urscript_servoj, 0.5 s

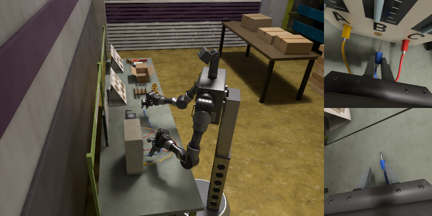R joints 29 3 -2 65 35 -66 34, 665 -379 66, 41 -29 -87, -87 -42 -27, 36. L joints 2 21 -26 114 -37 -90 89, 426 230 55, 40 17 -90, 39 -92 0, 17. Torso joints 941. Base. Camera 15 1670 1429, 19 -82 -54, -97 -24 2
servoj([0.5135, 0.0505, -0.0387, 1.1344, 0.6069, -1.1490, 0.5852]) # right
rq_move(172) # right
servoj([0.0409, 0.3646, -0.4556, 1.9844, -0.6416, -1.5765, 1.5586]) # left
rq_move(216) # left
set_torso([0.941])
set_base([0.000, 0.000, 0.0000])

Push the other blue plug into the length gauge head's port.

servoj([0.6210, 0.0496, -0.1099, 0.8043, 0.6000, -1.0752, 0.6265]) # right
servoj([0.0400, 0.3648, -0.4555, 1.9859, -0.6418, -1.5770, 1.5584]) # left
rq_move(234) # left
set_base([0.000, 0.000, 0.0001])
